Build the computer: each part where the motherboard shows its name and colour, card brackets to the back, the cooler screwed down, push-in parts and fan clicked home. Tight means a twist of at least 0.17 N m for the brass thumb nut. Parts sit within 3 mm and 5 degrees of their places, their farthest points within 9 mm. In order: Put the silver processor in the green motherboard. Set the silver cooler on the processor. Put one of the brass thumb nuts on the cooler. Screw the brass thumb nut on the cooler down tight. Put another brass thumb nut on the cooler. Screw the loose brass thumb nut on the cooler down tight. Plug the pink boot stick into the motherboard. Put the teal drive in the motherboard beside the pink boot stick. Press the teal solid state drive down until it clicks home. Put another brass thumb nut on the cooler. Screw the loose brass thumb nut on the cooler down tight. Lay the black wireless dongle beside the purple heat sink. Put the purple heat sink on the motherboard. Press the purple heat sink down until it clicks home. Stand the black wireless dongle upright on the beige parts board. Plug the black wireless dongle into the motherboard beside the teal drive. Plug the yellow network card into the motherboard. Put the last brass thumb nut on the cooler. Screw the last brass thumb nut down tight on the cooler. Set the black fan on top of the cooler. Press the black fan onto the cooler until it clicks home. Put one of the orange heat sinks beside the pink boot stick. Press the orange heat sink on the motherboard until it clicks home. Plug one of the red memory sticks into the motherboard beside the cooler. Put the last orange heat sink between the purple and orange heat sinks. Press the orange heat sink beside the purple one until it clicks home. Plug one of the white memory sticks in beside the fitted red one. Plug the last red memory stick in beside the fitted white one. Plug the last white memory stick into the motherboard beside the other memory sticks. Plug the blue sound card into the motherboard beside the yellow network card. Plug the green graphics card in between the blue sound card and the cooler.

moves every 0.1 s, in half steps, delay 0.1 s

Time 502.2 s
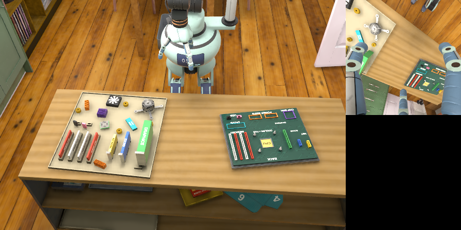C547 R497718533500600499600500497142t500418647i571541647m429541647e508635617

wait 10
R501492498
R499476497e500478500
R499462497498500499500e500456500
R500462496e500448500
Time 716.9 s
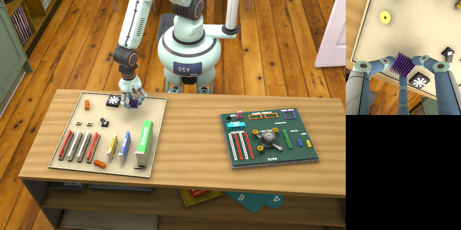C547 R446769520498600499401498510041t500472646i524514647m474515646e478644571

R612498495501496498500
R610496494
R610496494500496500500
R610496494
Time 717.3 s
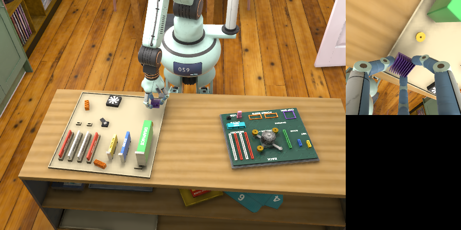C547 R470769519498600499400498507041t500472646i525513647m474515646e489640571

R607498495501496498500
R610496494
R610496494499496497500
R610498494
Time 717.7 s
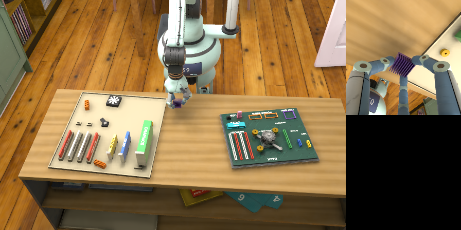C547 R494768517498600499400498505041t500472646i525513647m474515646e501638572

R607498495501496498500i493498498
R608498493
R608496493501496498500
R612496495
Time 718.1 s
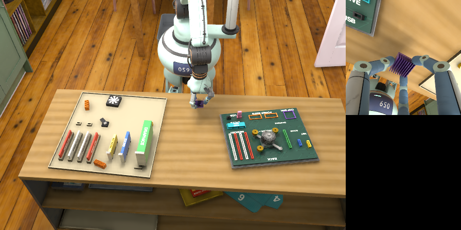C547 R518768516499600499400499502041t500472646i524514647m474515646e511638571

R610498494499496497500
R608498493
R610498494501496498500
R610498494
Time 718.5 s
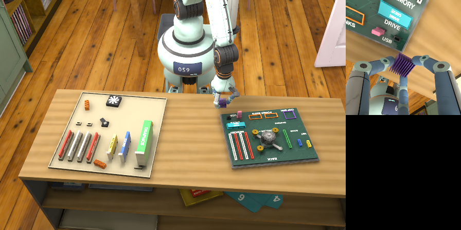C547 R543767515499600499400499500041t500472646i524514647m474515646e522640570

R608496493500496500500
R610496494
R611498492499496497500
R609498491
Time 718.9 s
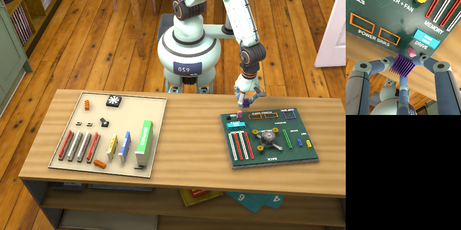C547 R567766513499600499400499497041t500472646i524514647m474515646e533644569

R610498494501496498500
R610498494
R610498494498496499500
R610500494498496499500
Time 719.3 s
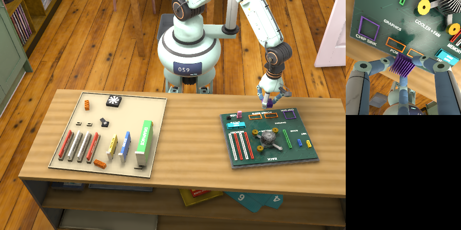C547 R591766512499600499400499494041t500472646i524514647m474515646e545651567

R597506495
R581518496501498498500
R555534496
R536548497
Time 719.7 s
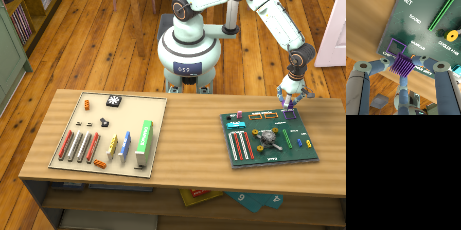C547 R611768511499600499400499492041t500472646i524514647m474515646e557661565

R518542498
R506528500
R500514500
hold
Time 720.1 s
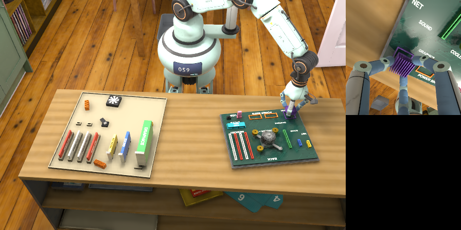C547 R614776510500600499400500492041t500472646i524514647m474515646e562668563

hold
R500500500500498500500
hold
hold
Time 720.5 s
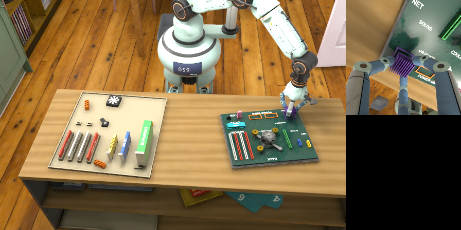C547 R614777510500600499400500492041t500472646i524514647m474515646e562668563

R502506501500498500500
R504514501500496500500
R502518501
R500516500
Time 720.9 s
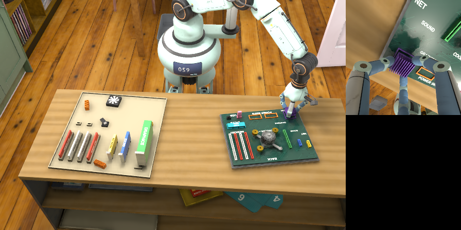C547 R614779510500600499401500490041t500472646i524514647m474515646e562669563

R500514500
R500512500
hold
R500502500
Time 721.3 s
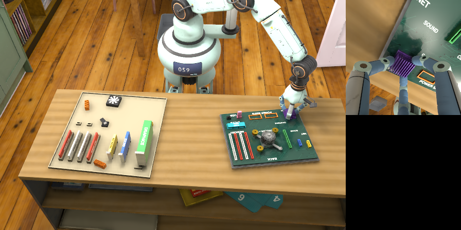C547 R614781510500600499401500490041t500472646i524514647m474515646e563671562

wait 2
Rt500501500i496499499m504498499
Rt500499500i499500500m501500500
Rt500498500i502501500m498501500
Rt500496500i504502500m496502500
Rt500494500i506504500m494503500
hold
Rm498501500
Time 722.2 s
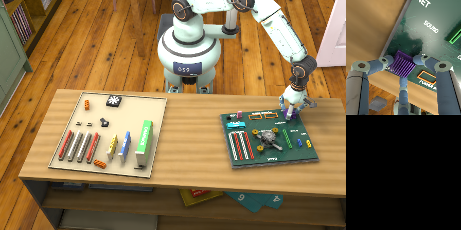C547 R614781510500600499401500490049t500468647i528516647m471517647e563671562

hold
R500498500
R500496500
R500490500
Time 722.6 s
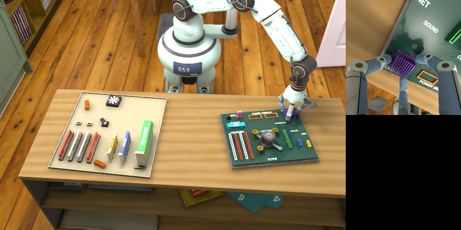C547 R614781510500600499401500490056t500465647i531518647m469518647e563671562

R500482500
R500478500
R501478498
R501482498
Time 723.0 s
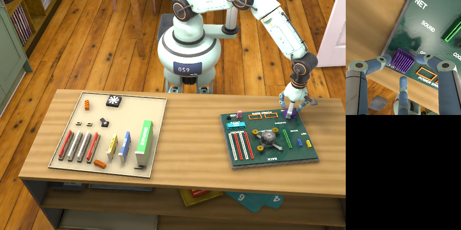C547 R614777510500600499401500490056t500465647i531518647m469518647e562669563

R500492500
hold
hold
Rt500506500i494496500m505497500
Rt500512500i489493500m511494500
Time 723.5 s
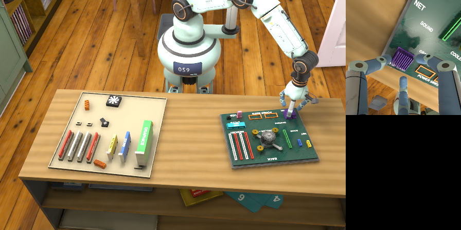C547 R614776510500600499401500490055t500465647i531518647m469518647e562668563

Rt500512500i489493500
Rt500512500i488493499m511494500
Rt500512500i488494499m511494500
Rt500504498i493496497m506496497
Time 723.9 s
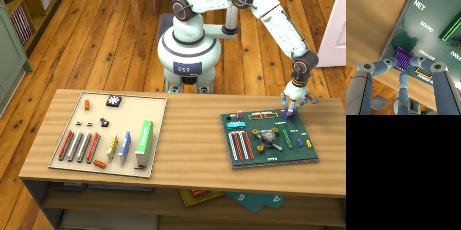C547 R614776510500600499401500490028t500479647i519511647m480512647e562668563

Rt500518491i476487486m523486486
Rt500505498i494496497m507496497
Rt500519491i479488486m522487486
Rt500496505i506504506m495504506
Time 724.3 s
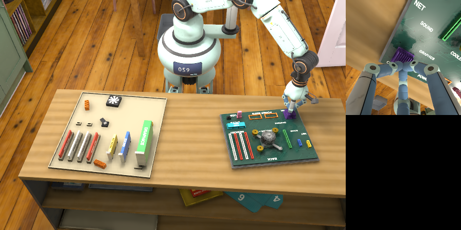C547 R614776510500600499401500490000t500490643i506503642m493503642e562668563

Rt500495503i504503504m495504504
Rt500496502i502502503m497503503
Rt500497501i504502502m497502502
R500502500t500499501
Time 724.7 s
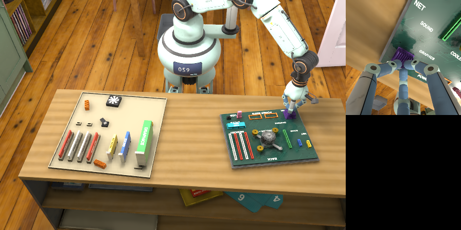C547 R614776510500600499401500490007t500487646i509505645m490506645e562668563

R500504500
R500504500
R499504502500502500500
R501504503
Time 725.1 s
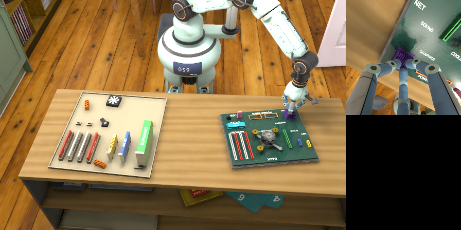C547 R614776510500600499401500490010t500486647i511506646m489507646e562669563

R502504501
hold
R500504500
R500508500
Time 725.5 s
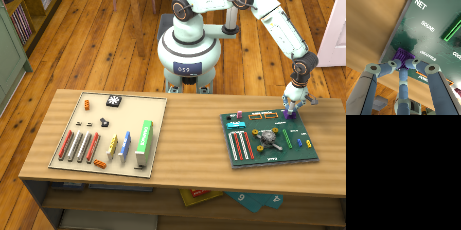C547 R615777510500600499400500491010t500486647i512506646m489507646e562669563

R500516500
R497528501
R497538501500502500500
R497546501
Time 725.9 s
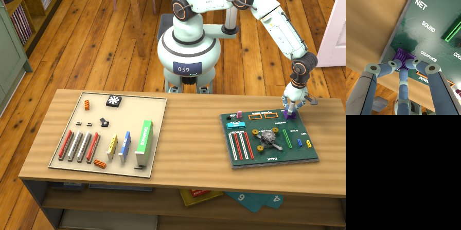C547 R615778510501600498400501491010t500487646i512507646m489507646e562669563

R498552499i499500500m500499500
R498552499t500505498i493496497m506495497
Rt500511495i485491492m514491492
R497540501t500518490i476486484m523486485
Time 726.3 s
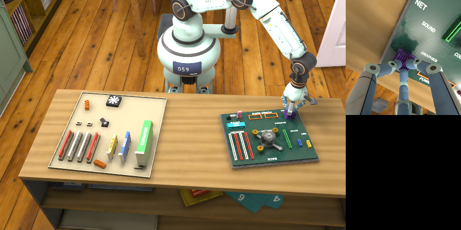C547 R615778511502600498400502491008t500489644i510507644m490507644e562670563

R491526501t500522487i474483478m526485478
R487512499m524487480
R487502499t500519489i477487481m523488481
R494500500t500517490i479488483m522489483
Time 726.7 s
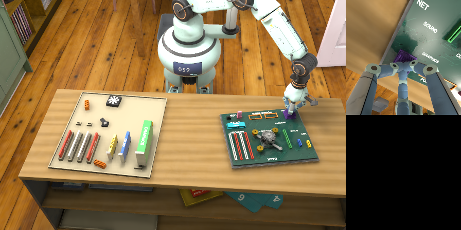C547 R615779511501600499400501491000t500493642i505503642m495502642e562670563

R498500499t500515491i481489485m520490485
Rt500512493i483490487m517491487
Rt500510495i486491490m515492490
Rt500509495i487492491m513493491
R500498500t500505498i492495495m509496495
R502496501t500497501i502500500m499501500
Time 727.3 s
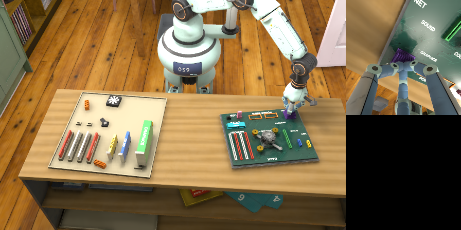C547 R614779510500600499400500491000t500493643i505503643m494503643e562669563

R502486501t500491503i509504503m492505503
R500478500t500491503i509504504m491505504
R500476500i507504503m493504503
R500478500
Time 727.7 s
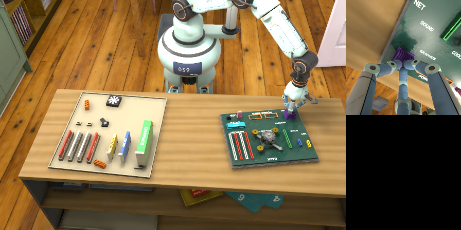C547 R615776510500600499400500491010t500486645i511506645m489506645e562668563

R500484500
hold
Rt500501500i499500500m501500500
hold
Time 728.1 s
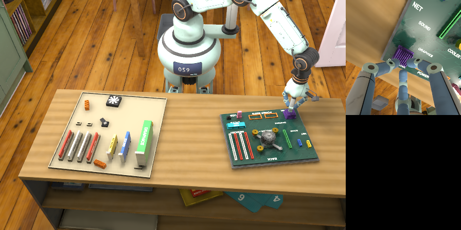C547 R615772511500600499400500491017t500483647i515508647m485508646e561666564

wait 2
Rt500520492i509505500m491505500
Rt500536475
Rt500537466m492505500
Rt500527467
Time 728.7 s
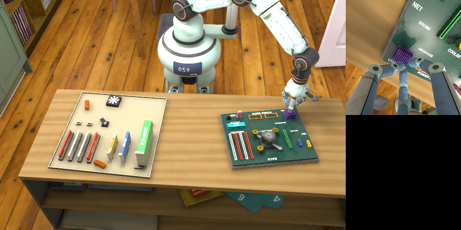C547 R615772510500600499400500491014t500501639i519511646m481511646e561666564

Rt500513479
Rt500506489
Rt500501494
hold
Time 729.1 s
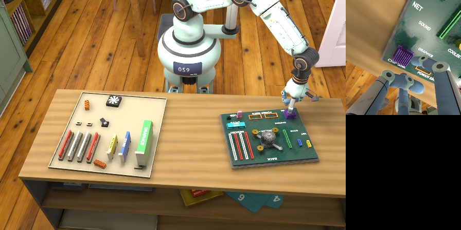C547 R615772511500600499400500491038t500529606i523513647m477513646e561666564

Rt500500497
Rt500500498
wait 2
R500490500t500498499
R496480500t500499498
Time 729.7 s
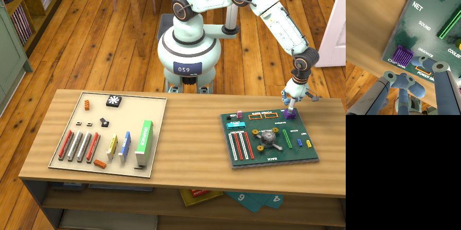C547 R614772511500600499400500491038t500529601i523513647m477513646e561666564

R477474499501500498500t500499498
R454472501501502496500
R426478501500508494500
R403486500500510489500
